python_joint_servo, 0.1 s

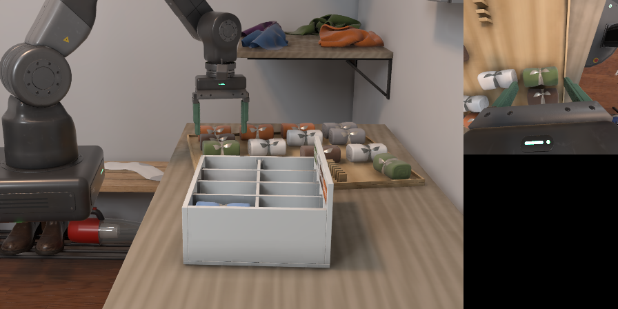R joints -28 34 106 0 40 113, 438 125 76, 0 0 -100, -100 -7 0, 96. Torso joints 426. Base. Camera 363 -1267 419, 7 96 -28, 100 -7 0
arm.servo_j([-0.483, 0.598, 1.852, 0.001, 0.690, 1.979])
arm.gripper.move(0.096)
torso.move(0.426)
base.move(0.000, 0.000, 0.000)

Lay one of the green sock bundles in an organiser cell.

arm.servo_j([-0.481, 0.645, 1.863, 0.001, 0.634, 1.962])
